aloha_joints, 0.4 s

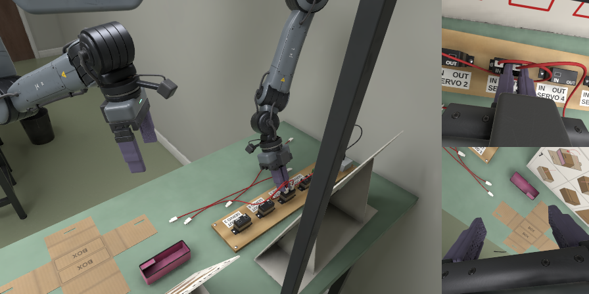R joints 17 -4 -53 108 28 -115 137, 375 78 339, 10 14 -99, 95 -32 5, 94. L joints 37 69 -115 95 18 -36 109, 299 473 64, 48 19 -85, 36 -93 0, 11. Torso joints 754. Base. Camera 878 81 708, -76 25 -60, 29 96 2
[0.643, 1.209, -2.016, 1.658, 0.316, -0.628, 1.907, 0.11, 0.295, -0.076, -0.920, 1.886, 0.483, -2.000, 2.388, 1.00, 0.754, 0.000, 0.000, 0.000]

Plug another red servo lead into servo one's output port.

[0.643, 1.207, -2.016, 1.655, 0.315, -0.627, 1.908, 0.27, 0.295, -0.076, -0.920, 1.885, 0.483, -1.999, 2.387, 1.00, 0.754, 0.000, 0.000, 0.000]
